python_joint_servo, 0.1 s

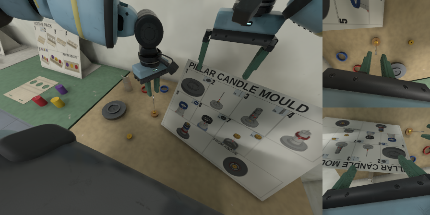R joints 134 9 -70 75 -83 114 -110, 520 -23 290, 0 0 -100, 0 100 0, 110. L joints -21 146 54 106 117 -72 118, 494 185 160, 1 0 -100, -87 50 0, 24. Torso joints 355. Camera 203 29 451, 59 24 -77, 38 -92 0
right.servo_j([2.332, 0.152, -1.228, 1.305, -1.442, 1.987, -1.922])
right.gripper.move(0.110)
left.servo_j([-0.369, 2.540, 0.948, 1.854, 2.046, -1.254, 2.051])
left.gripper.move(0.024)
torso.move(0.355)

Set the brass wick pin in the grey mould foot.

right.servo_j([2.334, 0.151, -1.227, 1.304, -1.442, 1.989, -1.923])
left.servo_j([-0.462, 2.510, 1.012, 1.865, 1.961, -1.271, 2.091])
